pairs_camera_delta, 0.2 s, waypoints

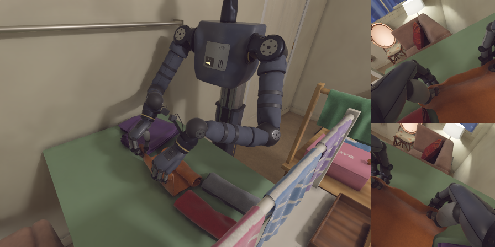R -176 122 802, 12 93 34, -77 31 -57, 1, tips 16 40 123, 21 57 126, 3 56 125, -12 51 122, -27 53 109. L -92 182 706, -20 73 66, 76 -31 57, 2, tips 15 -40 123, 20 -57 125, 4 -57 125, -12 -52 122, -28 -53 109. Base. Camera 1441, 3 -85 -53

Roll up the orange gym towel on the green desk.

R: position x=+18 y=-23 z=+2 rotation rx=+1.0 ry=+0.6 rz=-0.8 grip=-1 thumb thumb_x=+3 thumb_y=+25 thumb_z=-12 index index_x=-1 index_y=-16 index_z=-6 middle middle_x=+1 middle_y=-7 middle_z=-3 ring ring_x=+0 ring_y=+0 ring_z=+0 little little_x=+0 little_y=+0 little_z=+0 | L: position x=+19 y=-24 z=+2 rotation rx=+1.0 ry=+0.8 rz=-0.8 grip=-2 thumb thumb_x=+2 thumb_y=-21 thumb_z=-9 index index_x=+0 index_y=+13 index_z=-6 middle middle_x=+1 middle_y=+6 middle_z=-3 ring ring_x=+0 ring_y=+0 ring_z=+0 little little_x=+0 little_y=+0 little_z=+0 | base forward=+0 left=+0 turn_left=+0.0
